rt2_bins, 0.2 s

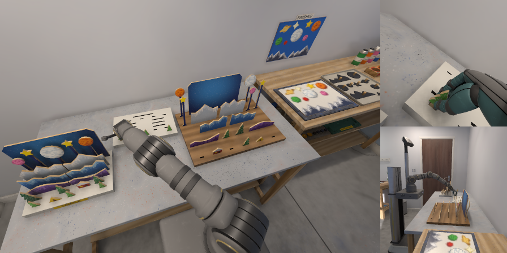R 643 307 51, 6 23 -97, 100 -1 5, 2, tips 12 33 105, 17 48 105, 4 47 106. Base. Head -18 49. Camera 14 136 760, 62 -20 -75, -31 -95 0

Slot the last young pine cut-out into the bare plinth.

0 128 128 124 128 128 128 255 129 127 129 128 128 128 128 128 128 128 128 128 128 128
